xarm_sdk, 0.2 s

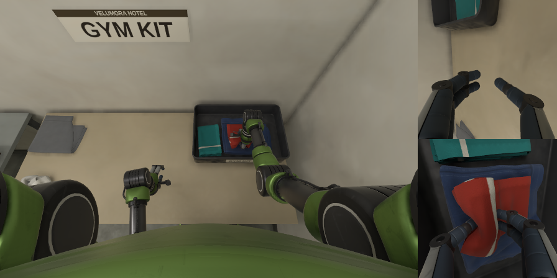R 548 -189 87, 29 7 -95, 96 0 29, 27, tips 0 -22 145, 12 22 146, -12 22 146. L 322 235 182, 61 -7 -79, -79 -1 -61, 25, tips 0 21 145, 12 -20 146, -12 -20 146. Base. Head 0 64. Camera 95 0 1028, 44 0 -90, 0 -100 0
right.set_servo_cartesian([548.4, -189.3, 87.2, 163.1, -3.8, 91.2])
right.set_gripper_position(181)
right.move_thumb(0.0, -22.0, 145.0)
right.move_index(11.5, 21.5, 146.1)
right.move_middle(-11.5, 22.3, 146.0)
left.set_servo_cartesian([322.1, 235.0, 181.7, -142.2, -3.4, -92.2])
left.set_gripper_position(166)
left.move_thumb(0.0, 21.3, 145.5)
left.move_index(11.5, -20.3, 146.4)
left.move_middle(-11.5, -20.3, 146.4)
base.move(0.0, 0.0, 0.0)
head.move(-0.1, 64.0)

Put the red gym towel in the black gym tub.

right.set_servo_cartesian([536.9, -196.9, 131.2, 155.8, -3.6, 91.7])
right.set_gripper_position(178)
right.move_thumb(0.0, -21.6, 144.9)
right.move_index(11.5, 20.2, 145.8)
right.move_middle(-11.5, 21.0, 145.7)
left.set_servo_cartesian([321.9, 235.0, 181.7, -142.1, -3.4, -92.2])
left.set_gripper_position(164)
left.move_index(11.5, -20.0, 146.3)
left.move_middle(-11.5, -20.9, 146.3)
